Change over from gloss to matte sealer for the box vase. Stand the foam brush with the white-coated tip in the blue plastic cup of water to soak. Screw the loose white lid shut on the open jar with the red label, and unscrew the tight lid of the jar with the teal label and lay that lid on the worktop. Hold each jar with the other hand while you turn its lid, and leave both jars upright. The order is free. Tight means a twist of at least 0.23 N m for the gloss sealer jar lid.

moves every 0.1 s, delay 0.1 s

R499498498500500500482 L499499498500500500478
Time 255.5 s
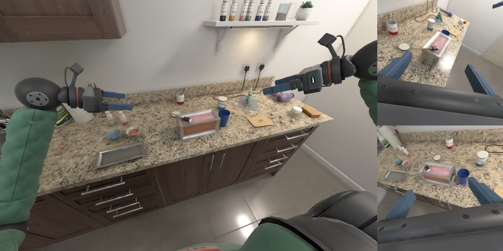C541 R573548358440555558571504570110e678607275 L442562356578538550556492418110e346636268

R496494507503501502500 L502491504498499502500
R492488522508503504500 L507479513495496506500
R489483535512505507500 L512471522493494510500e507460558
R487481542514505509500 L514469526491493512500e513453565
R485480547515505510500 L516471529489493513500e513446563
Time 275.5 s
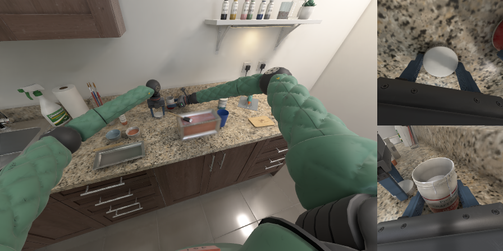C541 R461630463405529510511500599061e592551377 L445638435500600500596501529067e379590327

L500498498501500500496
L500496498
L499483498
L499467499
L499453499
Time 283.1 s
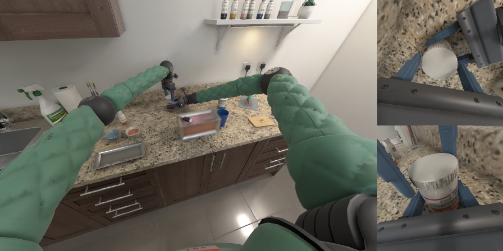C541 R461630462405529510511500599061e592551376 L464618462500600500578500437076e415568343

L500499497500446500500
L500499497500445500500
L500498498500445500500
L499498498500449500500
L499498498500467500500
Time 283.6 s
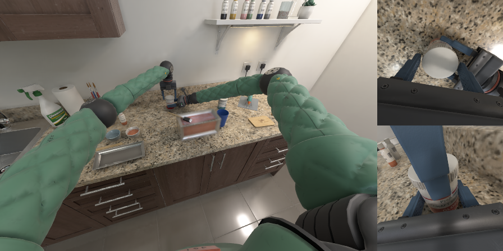C541 R461630462405529510511500599061e592552376 L464619462500600500596500529076e415569343

hold
L499498498500498500500
L500498498500500500497
hold
hold
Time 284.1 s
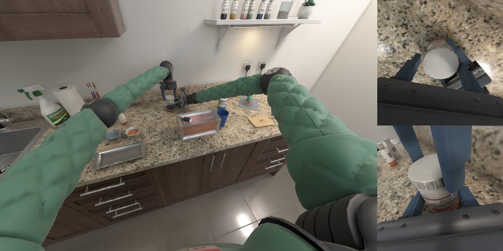C541 R461630462405529510511500599061e592552376 L464619462500600499588500547076e416570343

L499498497501500500497
hold
L499498498500500499497
hold
L500498498500500500497
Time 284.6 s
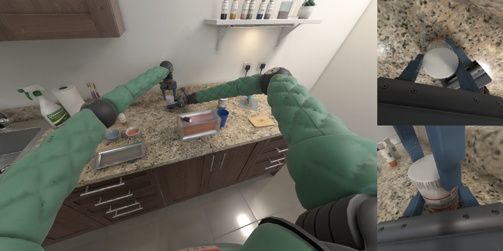C541 R461630462405529510511500599061e592552376 L464619462500600500588500547067e415570343

hold
L499498497
L499498497500504500500
L499498497500522500500
L499498498500542500500
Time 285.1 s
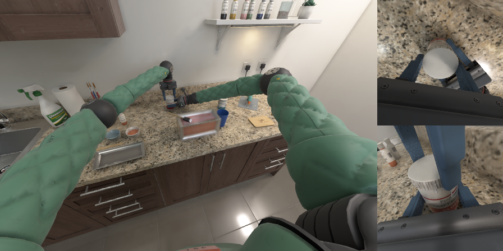C541 R461630462405529510511500599061e592552376 L464619462500600500589500546066e415570343

L500498498500552500500
L500498498500555500500
L500498497501555500500
L499498497501556500500e519501504
L499498498501555500500
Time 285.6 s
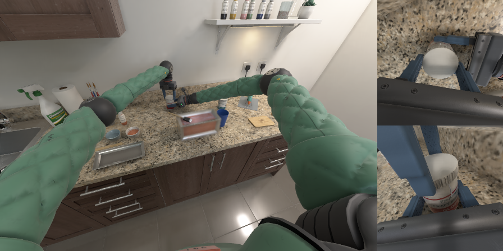C541 R461630462405528510511499599061e592552376 L464619462501600500588499453066e414568343

L500498498500555500500
L500498498501555501500
L500498497501555501500
L500498497501555500500
L500497498501555500500
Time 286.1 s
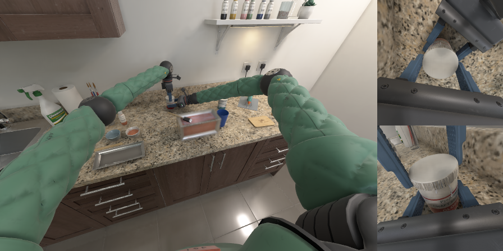C541 R461630462405528511510498599061e593552376 L464619462500600499510499400066e415566344

R499498499498500499500 L500497498501555500500
L500497497501556499500
L500498497501555499500
L500498497501555499500
L500497497501555499500
